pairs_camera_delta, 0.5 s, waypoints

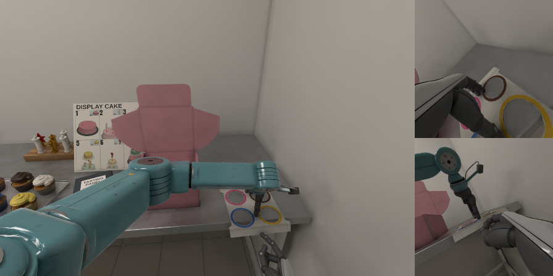R 134 342 548, -69 -9 72, 62 -57 53, 0, tips 33 78 95, 27 109 122, 5 40 64. L 161 220 665, 1 88 47, 3 47 -88, 87, tips 13 4 125, 21 -96 126, 4 -99 124. Base. Head 39 28. Camera 1368, 0 -89 -46

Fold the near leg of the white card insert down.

R: position x=+0 y=+3 z=+4 rotation rx=-1.2 ry=-0.2 rz=+0.0 thumb thumb_x=+0 thumb_y=+0 thumb_z=+0 index index_x=-6 index_y=-1 index_z=+1 middle middle_x=+0 middle_y=+0 middle_z=+0 | L: position x=-2 y=+17 z=+7 rotation rx=+0.5 ry=+0.4 rz=+0.9 grip=-1 thumb thumb_x=+2 thumb_y=-2 thumb_z=+1 index index_x=+0 index_y=-1 index_z=-1 middle middle_x=+0 middle_y=+1 middle_z=+1 | base forward=+0 left=+0 turn_left=+0.0 | head pan=-0.4 tilt=+0.0
